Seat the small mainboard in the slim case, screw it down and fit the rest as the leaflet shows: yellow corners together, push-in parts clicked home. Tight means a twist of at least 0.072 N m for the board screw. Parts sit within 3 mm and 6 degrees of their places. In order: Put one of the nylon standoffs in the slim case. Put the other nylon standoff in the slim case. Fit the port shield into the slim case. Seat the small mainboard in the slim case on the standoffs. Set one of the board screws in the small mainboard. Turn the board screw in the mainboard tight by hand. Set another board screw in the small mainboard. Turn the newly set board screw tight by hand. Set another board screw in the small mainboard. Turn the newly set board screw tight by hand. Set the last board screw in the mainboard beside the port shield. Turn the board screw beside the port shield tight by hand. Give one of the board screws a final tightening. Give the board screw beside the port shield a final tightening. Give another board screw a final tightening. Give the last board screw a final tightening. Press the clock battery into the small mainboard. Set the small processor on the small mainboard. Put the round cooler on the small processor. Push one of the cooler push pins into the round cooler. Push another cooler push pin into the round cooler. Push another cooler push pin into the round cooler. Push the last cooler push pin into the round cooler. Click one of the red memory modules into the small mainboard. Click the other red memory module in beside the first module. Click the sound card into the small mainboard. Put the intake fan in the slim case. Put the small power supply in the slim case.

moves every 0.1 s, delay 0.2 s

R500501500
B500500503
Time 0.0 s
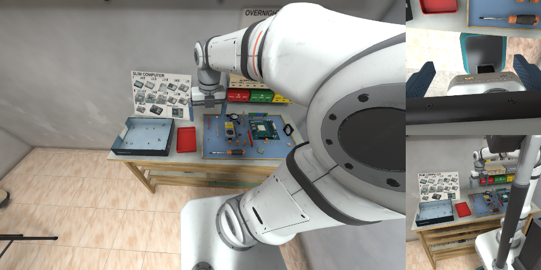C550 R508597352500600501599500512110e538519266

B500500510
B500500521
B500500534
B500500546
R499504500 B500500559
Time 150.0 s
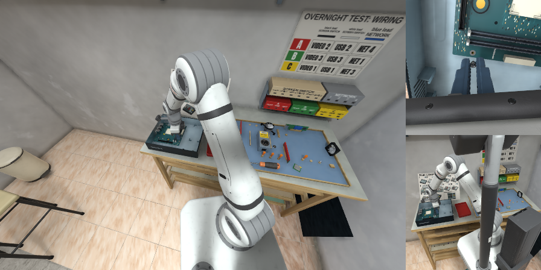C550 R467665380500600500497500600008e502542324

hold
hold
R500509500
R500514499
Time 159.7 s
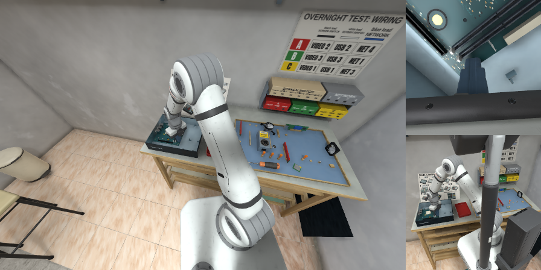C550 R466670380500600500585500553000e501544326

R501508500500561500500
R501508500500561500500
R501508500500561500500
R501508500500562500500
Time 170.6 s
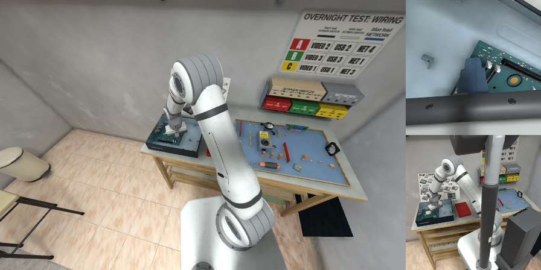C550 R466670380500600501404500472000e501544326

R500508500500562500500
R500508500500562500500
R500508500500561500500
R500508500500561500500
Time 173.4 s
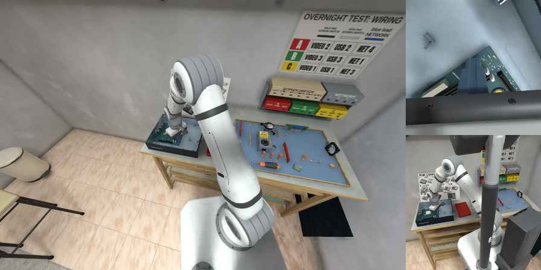C550 R466670380499600500431500428000e501544327

R501507500
R501504500
R500501500500496500500
R500501500500476500500
R500502500500453500500
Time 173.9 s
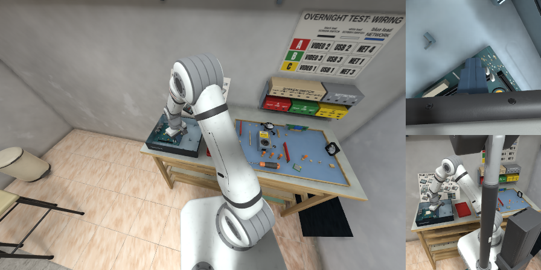C550 R467670379500600500431500428000e501544326

R500504500500442500500
R500504500500440500500
R500504500499440500500
R500503500499440500500
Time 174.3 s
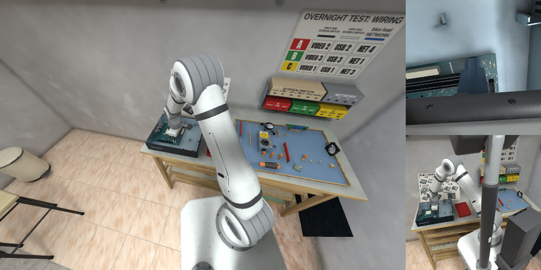C550 R467669380500600500504500400000e501544326

R500504500500440500500
R501504499500440501500
R500504499499440500500
R500504500500440500500
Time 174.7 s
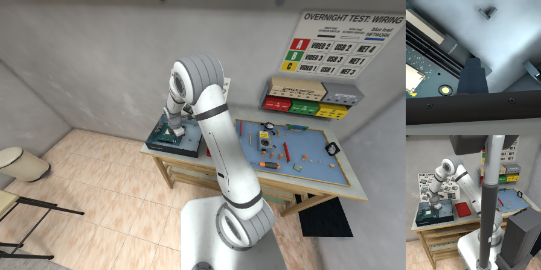C550 R467669379500600500580500440000e501544326

R500504500500440500500
R501503500500440500500
R500503501499440500500
R500504500499440500500
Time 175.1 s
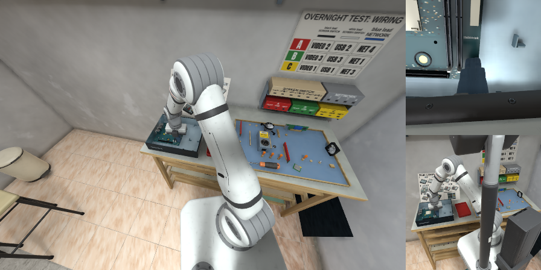C550 R467669379500600500599500515000e501544326

R500505500500440500500
R500504499500440501500
R500504499500440500500
R500504500500440500500
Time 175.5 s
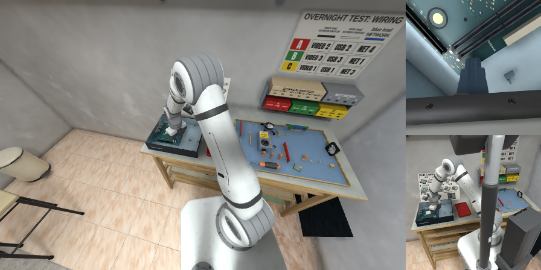C550 R467669380500600500550500586000e501544326

R500504500500440500500
R500503500500440500500
R500503500500440500500
R500504500500440500500
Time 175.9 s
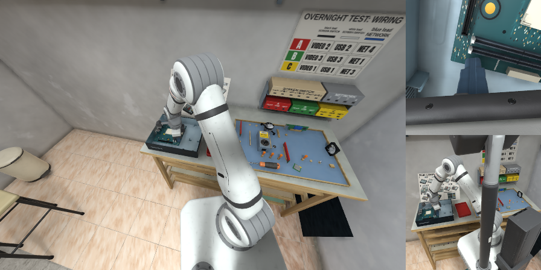C550 R467669379500600500464500593000e501544326

R500504500499440500500
R500504500499440500500
R500504500500440501500
R500505500500444501500
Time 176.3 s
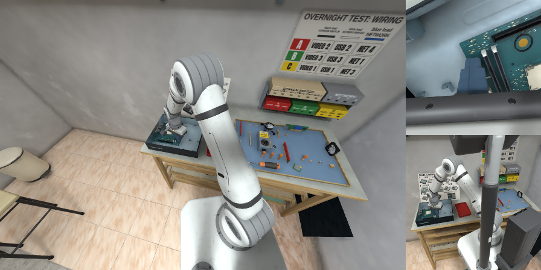C550 R467669380500600500405500530000e501544326

R500507500500465500500
R500510500500491500500
R500509500500521500500
R500508500500545500500
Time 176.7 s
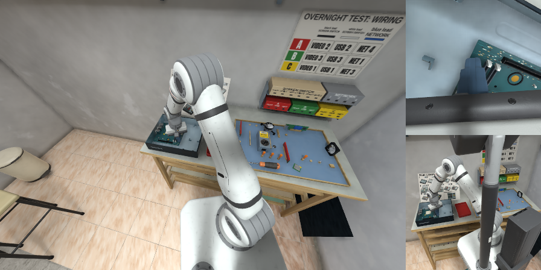C550 R467670380500600500405500468000e501545326

R500508500500555500500
R500508500500557500500
R500508500500558499500
R500508500500558499500
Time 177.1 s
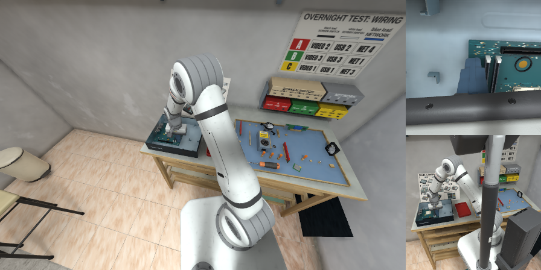C550 R466670380500600500404500529000e501545327

R500508500500557500500
R500508500500557500500
R500508500500557500500
R500508500500557500500
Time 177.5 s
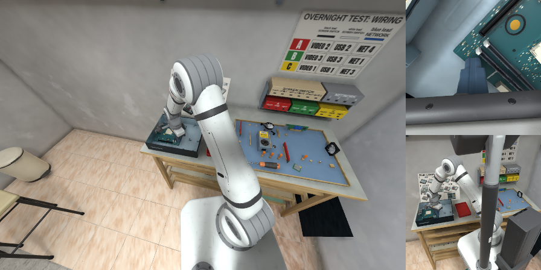C550 R466670380500600500458500591000e501545327

R500508500500558500500
R500508500500558499500
R500508500500557499500
R500508500500557500500
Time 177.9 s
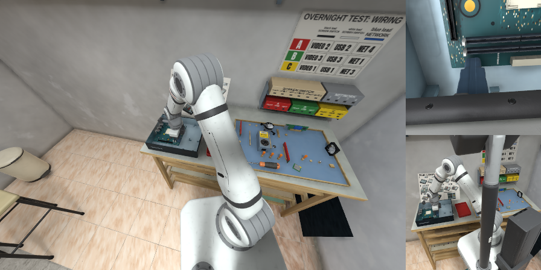C550 R466670380500600500549500587000e501545327

R501508501500557500500
R501508501500558500500
R501508501500558500500
R501508500500557500500
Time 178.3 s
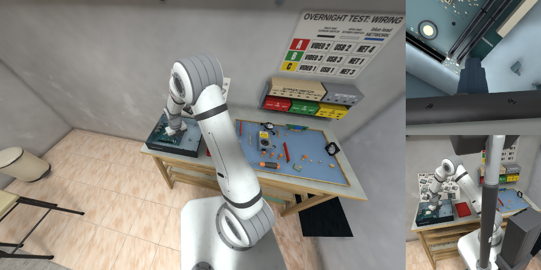C550 R467670380500600500594500533000e501545327

R501508500500557499500
R501508500500557499500
R501508500500557500500
R501508500500558500500
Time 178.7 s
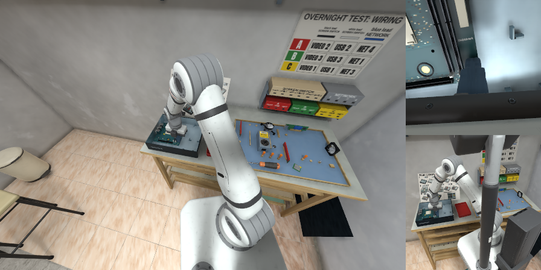C550 R466670380500600500588500452000e501545327

R501508500500558499500
R501508500500554499500
R501508500500534500500
R501508500500513500500
